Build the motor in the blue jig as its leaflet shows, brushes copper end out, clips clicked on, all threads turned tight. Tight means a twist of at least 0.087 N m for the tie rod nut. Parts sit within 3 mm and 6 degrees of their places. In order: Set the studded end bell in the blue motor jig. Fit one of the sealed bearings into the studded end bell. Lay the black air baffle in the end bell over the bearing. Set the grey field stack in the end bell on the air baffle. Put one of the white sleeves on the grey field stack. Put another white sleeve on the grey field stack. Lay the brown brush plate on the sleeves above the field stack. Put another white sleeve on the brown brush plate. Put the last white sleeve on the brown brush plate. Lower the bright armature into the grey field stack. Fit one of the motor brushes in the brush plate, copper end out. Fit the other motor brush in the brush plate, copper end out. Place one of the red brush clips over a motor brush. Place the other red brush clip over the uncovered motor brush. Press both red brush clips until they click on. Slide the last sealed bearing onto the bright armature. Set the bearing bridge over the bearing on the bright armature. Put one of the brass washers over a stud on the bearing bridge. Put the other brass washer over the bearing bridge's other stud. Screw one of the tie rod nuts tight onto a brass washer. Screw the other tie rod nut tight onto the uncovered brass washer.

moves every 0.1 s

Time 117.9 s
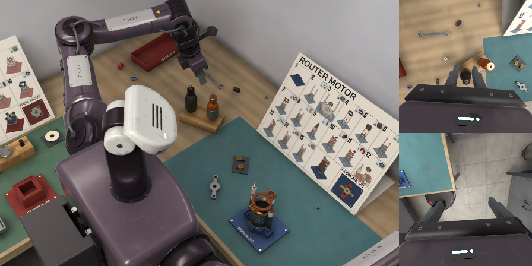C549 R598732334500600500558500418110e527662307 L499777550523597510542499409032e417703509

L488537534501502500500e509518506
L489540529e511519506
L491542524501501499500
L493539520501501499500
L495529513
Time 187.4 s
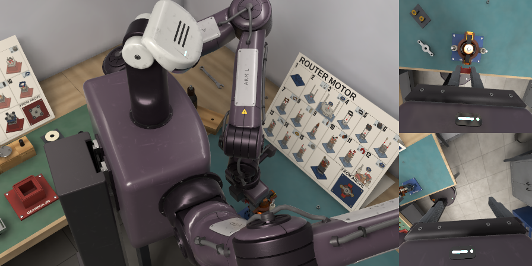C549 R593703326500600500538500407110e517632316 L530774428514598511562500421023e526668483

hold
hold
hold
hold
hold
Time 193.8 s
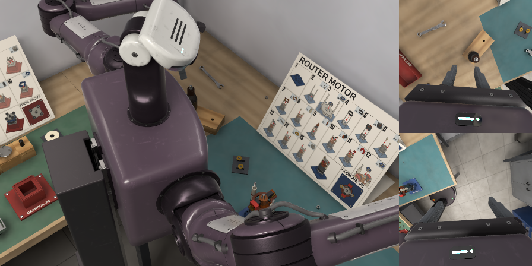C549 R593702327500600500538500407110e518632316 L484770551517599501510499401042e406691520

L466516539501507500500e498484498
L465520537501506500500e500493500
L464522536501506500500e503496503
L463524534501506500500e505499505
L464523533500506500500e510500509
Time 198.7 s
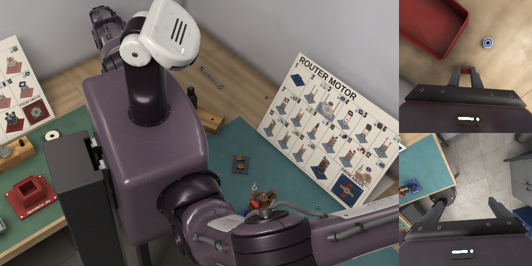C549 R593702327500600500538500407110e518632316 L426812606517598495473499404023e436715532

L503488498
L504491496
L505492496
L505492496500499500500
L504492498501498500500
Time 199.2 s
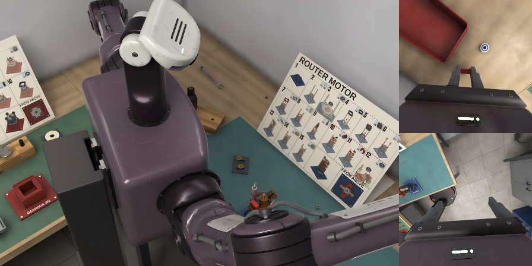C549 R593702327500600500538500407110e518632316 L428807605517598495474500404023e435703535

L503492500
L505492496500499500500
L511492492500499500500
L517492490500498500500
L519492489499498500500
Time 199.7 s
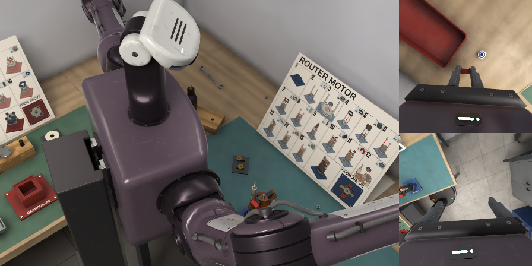C549 R593702327500600500538500407110e518632316 L433804603517598496477501403023e432695535

L519491490499498500500
L523490489500498500500
L533488484500496500500
L543485478499494500500e481495492
L548483476499494500500e485493493
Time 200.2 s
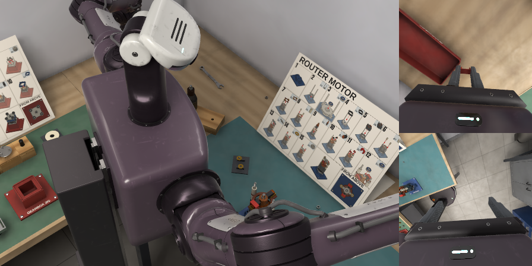C549 R593702327500600500538500407110e518632316 L449799596518598497483500401023e424693532

L547483476500494500500e488496494
L548484476500494500500e492502495
L548484475500494499500e495501498
L546484473500494499500e498500500
L545484472500494500500e502500500
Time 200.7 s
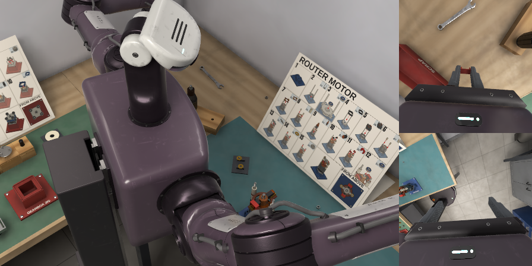C549 R593702327500600500538500407110e518632316 L475790582518598499495500400023e420693529

L545484471500494500500
L544484469499493500500
L542484467499493500500
L540484466500494500500
L539486464500493499500
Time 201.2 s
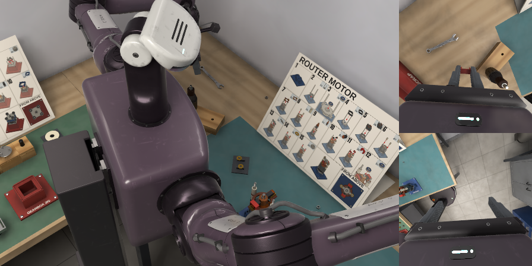C549 R593703327500600500538500407110e518632316 L497782567517598501506500400023e424692532

L538488461500493499500
L536491459500493500500
L534495457499493500500
L532497455499493500500
L529497453500493500500
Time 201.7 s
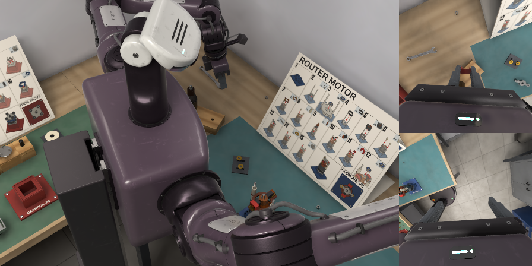C549 R593703326500600500538500407110e518632316 L517778544517598503519500402023e436691536

Re503500501 L526496452500493500500e533494508
L524496451500492499500e536491506
L522495450500492499500e540492505
L519497448499493500500e543494503
L517497447499493500500
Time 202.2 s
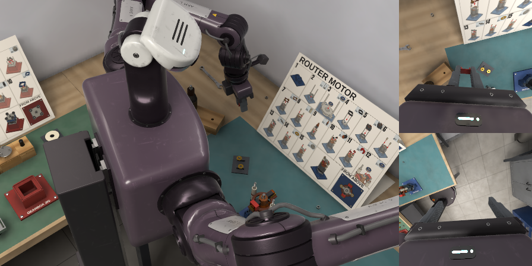C549 R593703326500600500538500407110e518632316 L532776514517598506534500406023e456688539

L515497447500493500500
L512497447500493500500
L511497445499493500500e554493488
L509497445499494500500e557482481
L508496446500494500500e559478473
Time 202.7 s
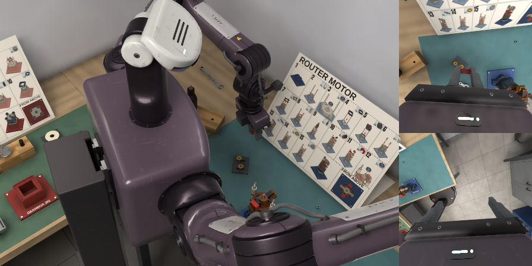C549 R593703326500600500538500407110e517632316 L539775487516598507544500410023e485683533

L506496446500493500500e557480467
L505497445500493500500e554485462
L505498445500493500500e550484457
L504498446499494499500e543487454
L503499449499494499500e536487452
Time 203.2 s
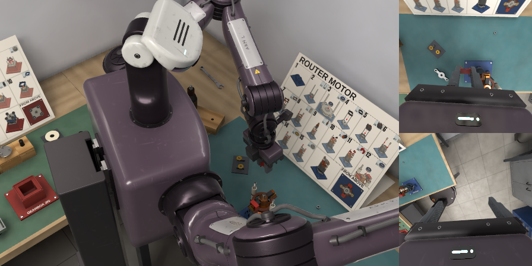C549 R593703326500600500538500407110e517632316 L543773454515598510556500417023e513674511

L502501454500495500500e530493455
L501501467500496500500e520500467
L500501480
hold
L498500500
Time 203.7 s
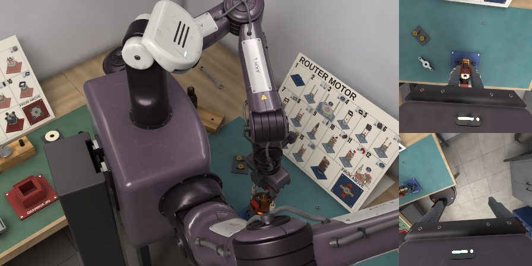C549 R593703326500600500538500407110e517632316 L544774438514598511561500421023e522672495

L498500501
hold
hold
hold
hold
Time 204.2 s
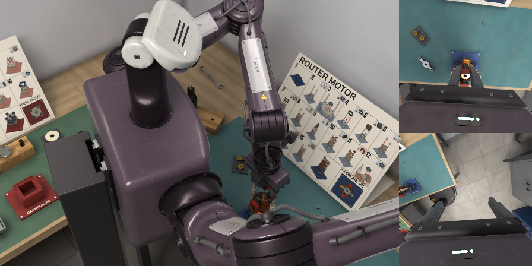C549 R593703326500600500538500407110e517632316 L544774438514598511561500421023e522673495

L498500502
hold
hold
hold
L499499501
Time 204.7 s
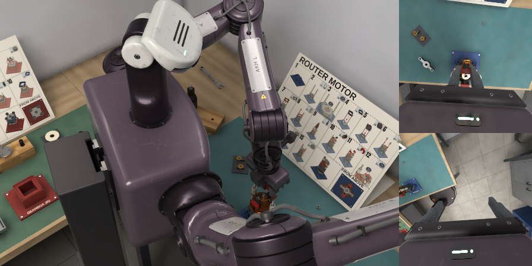C549 R593703326500600500538500407110e517632316 L544774438514598511561500421023e522673495

L502500502
L505501503500499500500
L505503503
L503503502
hold
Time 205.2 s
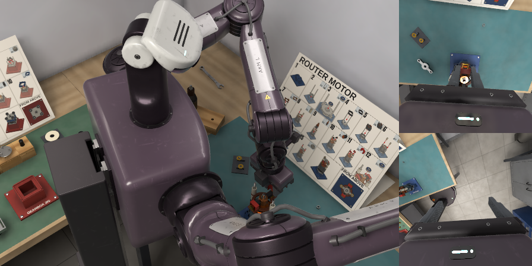C549 R593703326500600500538500407110e517632316 L546776439514598511562500421023e522673496

L499500501
hold
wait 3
L498501500
L498503500
L499504501
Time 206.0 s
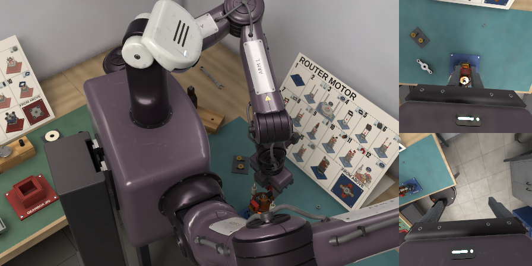C549 R593703326500600500538500407110e517632316 L546777439514598511561500421023e523674495

L499505501
L498505500
L498505500
L499504501
L499502501
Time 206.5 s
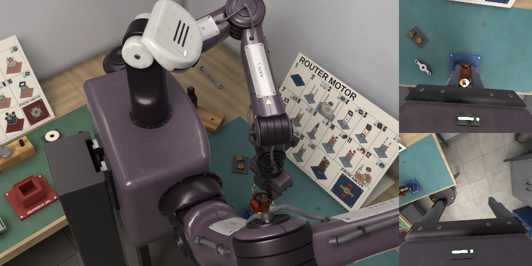C549 R593703326500600500538500407110e517632316 L546780439514598511561500421023e523676495

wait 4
L498499501
hold
hold
L498499501500500500510
hold
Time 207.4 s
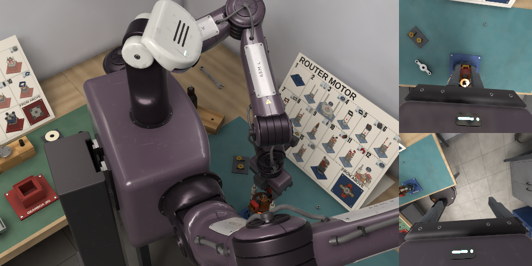C549 R593703326500600500538500407110e517632316 L546779440514598511561500421023e523676495

L499500500
L499500500
hold
hold
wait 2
L499495501
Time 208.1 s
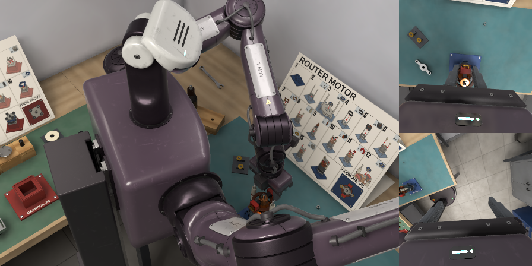C549 R593703326500600500538500407110e517632316 L546780440514598511561500421033e523676495

L499490501
L498485500499503500500
L497482499499507500500
L496481499499514501500
L495484499498522502500
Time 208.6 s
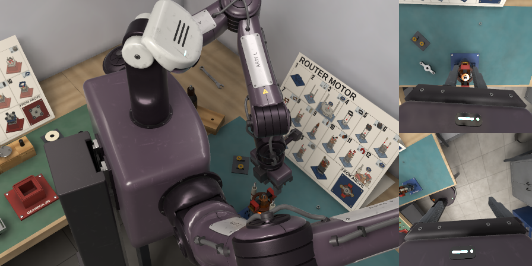C549 R593703326500600500538500407110e517632316 L545772439514599508552499415033e520671498

L495488497498528502500e491489510
L495493497498532503519e492490508
L494497497499533503500
L494500497499533504500
L494504497499534504500
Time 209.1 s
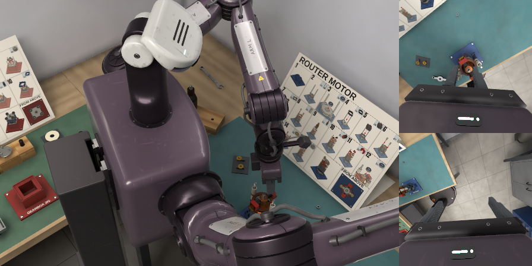C549 R593703326500600500538500407110e517632316 L543768437510599498495498400042e516667503

L494507497499534504500
L494509496500534504500
L494510496501533503500e506497489
L494510497501532503500
L495509498501529503500
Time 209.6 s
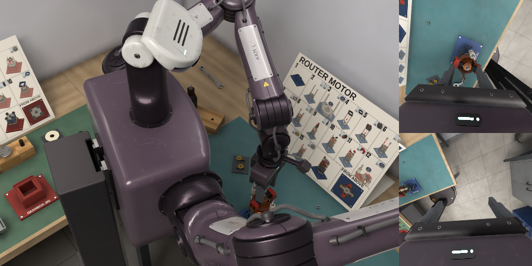C549 R593703326500600500538500407110e517632316 L541774435500600495437496422052e518666499

L496506498501521502500
L497504499501513501500
L497501500500507500500
hold
hold
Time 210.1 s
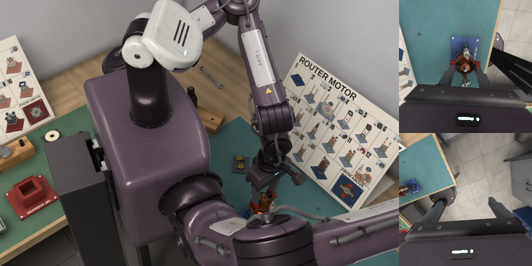C549 R593703326500600500538500407110e517632316 L540776435497600497421495439052e520666496

hold
L499503500
L499507500
L499508501
L499508501
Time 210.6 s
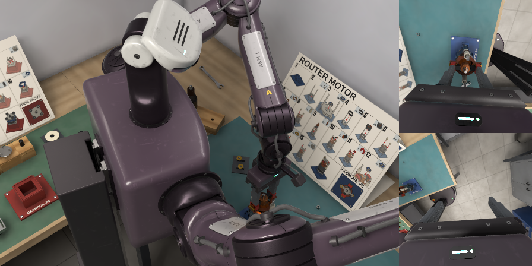C549 R593703326500600500538500407110e517632316 L540777434497600496421495439052e520667496

L498512501
L498514501
L498515501
hold
hold
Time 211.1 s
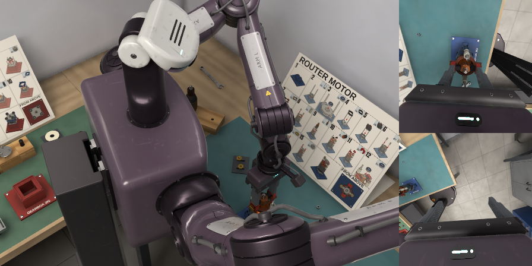C549 R593703326500600500538500407110e518632316 L540777434498600497421496439052e521667496

hold
L498515501
L498516501
L498517501501500500500
L498516501501500499500
L498516501502500497500
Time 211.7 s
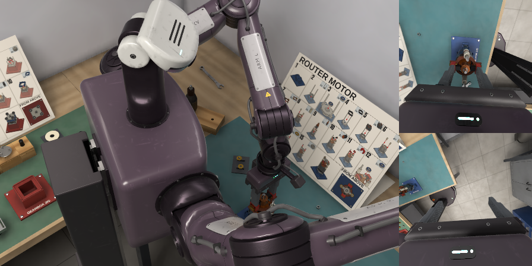C549 R593703326500600500538500407110e518632316 L540777434498600498421497439053e521667495

L499516501502499496500
L499516502502500497500
L499516502502500497500
L500516502502500498500
hold
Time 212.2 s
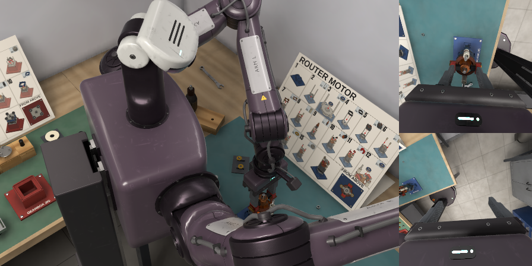C549 R593703326500600500538500407110e518632316 L539777434503600502421504439053e522667492

hold
L500512502
L500507502
L500497502499500501500
L499487503498499501500
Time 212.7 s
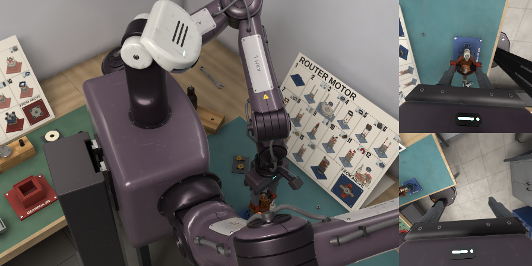C549 R594703326500600500538500407110e518632316 L540776434501600501421502439052e521666493

L497476508498498500500
L493473515497497499500e481482521
L490477528496495497500
L488484541495493496488
L487492551494491495500
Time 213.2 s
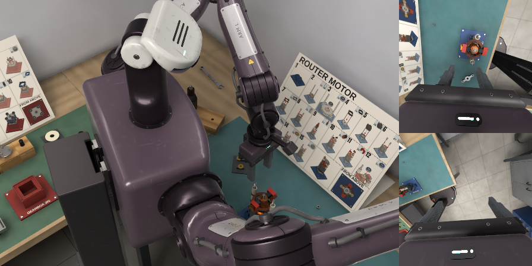C549 R593702326500600500538500407110e517632316 L536765449506600494427501432052e508659510

L486498555494489494500
L485501556494489494500
L484502555495489494500e428517538
L482502554496489494500
L481501553497489495500
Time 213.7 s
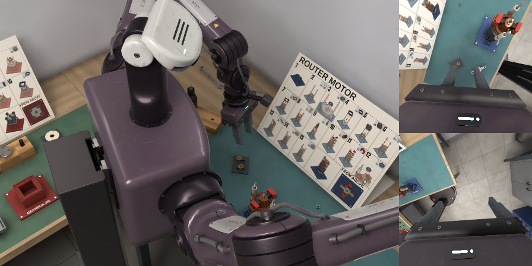C549 R593703326500600500538500407110e517632316 L528765479520597486443500418040e469668535

L480501553497489495500
L480502551497489495500
L479503550498489496500
Re503500501 L477503551499488497500e441545481
L474502552499488498500e450530477
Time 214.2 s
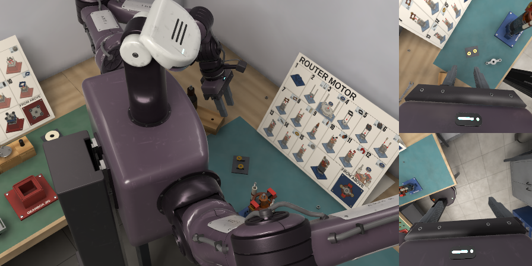C549 R593702327500600500538500407110e518632316 L517767507530594486461499408040e427695533

L470502552500488499500e456516475
L470501550501488499500e465506477
L469501549501488500500e472500480
L466502547500488501500e478495483
L465502545500489502500e483487487
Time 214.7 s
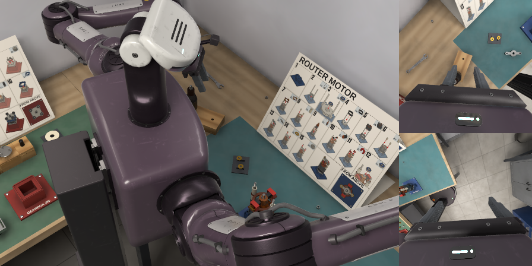C549 R593703326500600500538500407110e518632316 L500768535533594493482499402040e408699520

L464502543501489503500e486484489
L463502541501489503500e490486492
L462505539501489504500
L462511537501489505500
L463519534500490505500
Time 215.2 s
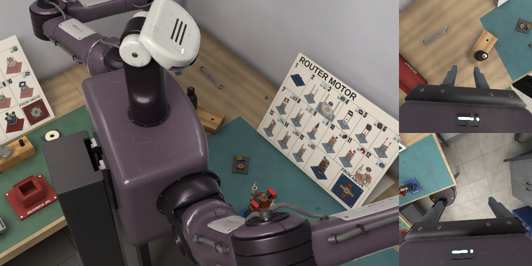C549 R593703326500600500538500407110e518632316 L480772557527596500503500400040e402692516

L463526532500490505500e502500504
L463530530500490506500e505501506
L464531529500491506500e508500510
L463531528499491507500e512500511
L462531528499491507500
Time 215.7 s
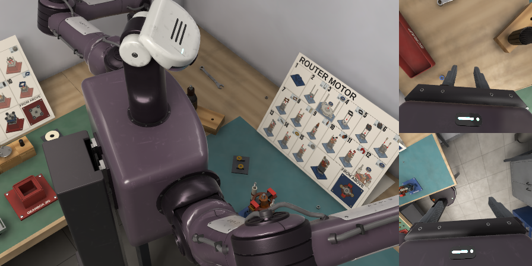C549 R593703327500600500538500407110e518632316 L460789574515599502521499402040e406692519

L462530528499491507500
L462530526499491507500
L464529525499491506500
L466527523498492506500
L474519518499494505500
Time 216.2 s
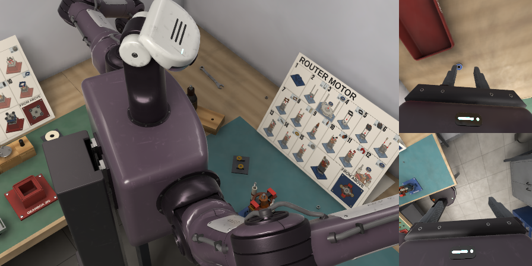C549 R593702327500600500538500407110e518632316 L441805589502600500536499407040e419692529

L483511511500497503500
L492504504
L497500500500499501500
hold
hold
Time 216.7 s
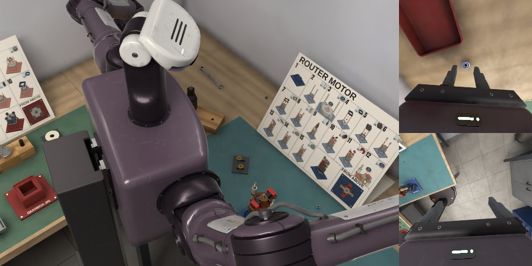C549 R593702327500600500538500407110e518632316 L438807591500600499539499408040e424693532

hold
hold
L500500498
L501500497
L500499497
hold
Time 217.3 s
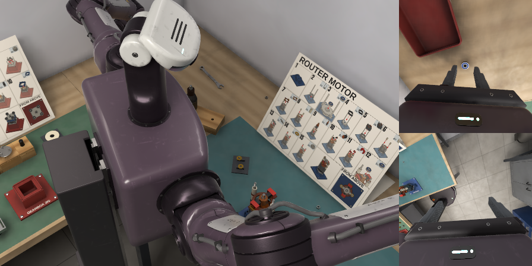C549 R593702327500600500538500407110e518632316 L438808591500600499539499408040e424693531

hold
L500502499
L499506499
L499510499501501500500
L500512500
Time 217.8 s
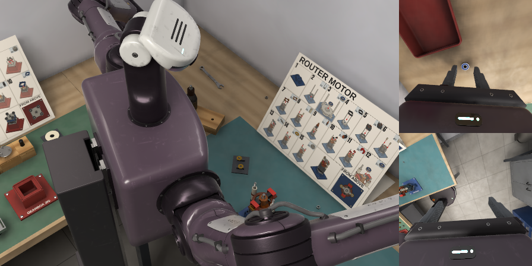C549 R593702327500600500538500407110e518632316 L438810591500600500538500408040e426693532

L499510499
L500506499
L500502499
hold
hold
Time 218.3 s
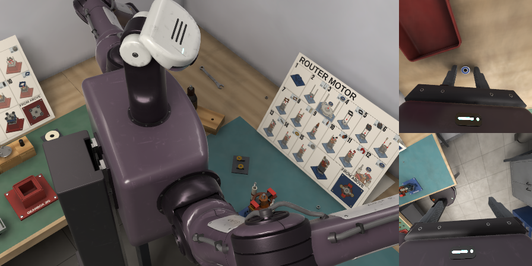C549 R593702327500600500538500407110e518632316 L438814591500600500538500407040e428694533

L499499498500500500460
hold
hold
L500499499
hold
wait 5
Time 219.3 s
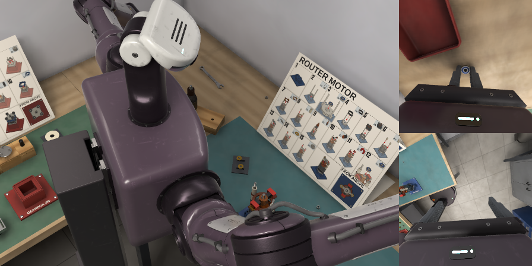C549 R593702327500600500538500407110e518632316 L438814591500600500538500407021e428694533

L500494499
L500489497
L504484491
L509481483
L516482471500501500500
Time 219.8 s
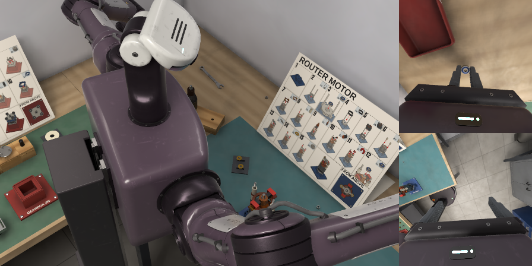C549 R593702327500600500538500407110e518632316 L441807586500600500538500407021e421692530

L522484461500502500500
L526486456500502500500
L527487454500502499500
L528487453499502499500
L527487453499502500500
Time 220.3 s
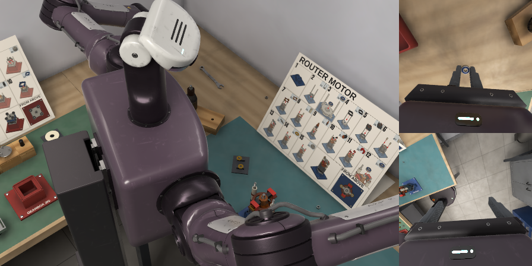C549 R593703327500600500538500407110e518632316 L456799561500600501534500406021e409689522

L527488454500502500500
L527488454500503500500e494500495
L527487453e499504499
L527487453499502500500
L527488454499502500500
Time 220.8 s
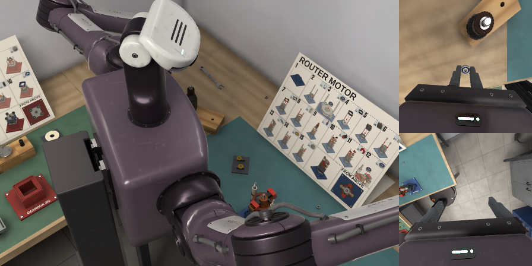C549 R593703326500600500538500407110e518632316 L470793536500600501530501405021e407689520

L527488454499502500500
L527488454500503500500
L527488454e522507517
L526488454500502499500
L526487454499502499500
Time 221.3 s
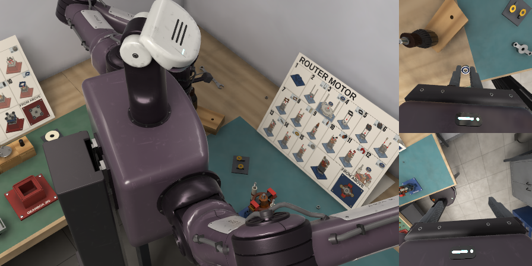C549 R593703326500600500538500407110e518632316 L485786510501600501526501403021e417691528

L526488454499502500500
L527488454500502500500
L527488454500502500500
L527487455500502500500e578501513
L527487454500502500500
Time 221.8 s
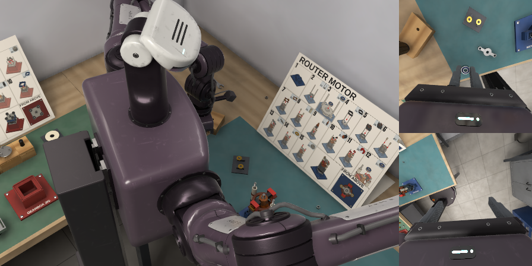C549 R593703327500600500538500407110e518632316 L501779485501600501522501402021e451693539

L527487453499502500500e584492495
Re502500501 L526488452499502500500e583480485
L527487454499502500500e578469474
L527487454500502500500e572463465
L526487454500502500500e562466458
